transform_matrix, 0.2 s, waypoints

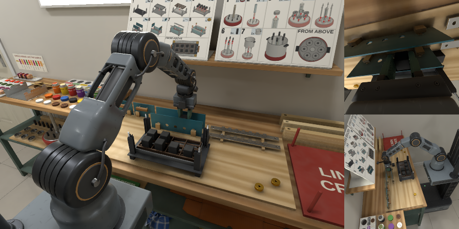R 603 -69 98, 0 0 -100, 1 -100 0, 33. Base. Camera -120 -298 560, 79 32 -52, 36 -93 -3
matrix: 1.000 0.013 0.003 0.603 0.013 -1.000 -0.001 -0.069 0.003 0.001 -1.000 0.098; gripper: 0.033
base: 0.000 0.000 0.000

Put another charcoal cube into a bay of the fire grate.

matrix: 1.000 0.013 0.005 0.586 0.013 -1.000 -0.001 -0.071 0.005 0.001 -1.000 0.174; gripper: 0.023
base: 0.000 0.000 0.001
